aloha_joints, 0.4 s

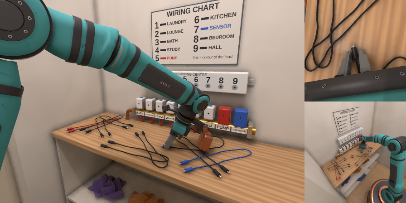R joints 28 17 101 21 82 43, 678 -243 17, -10 46 -88, 98 21 0, 18. Camera 80 -456 366, 88 41 -25, 42 -91 -2
[0.496, 0.299, 1.760, 0.370, 1.423, 0.745, 0.17]

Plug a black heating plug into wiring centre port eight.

[0.500, 0.278, 1.764, 0.371, 1.429, 0.761, 0.00]
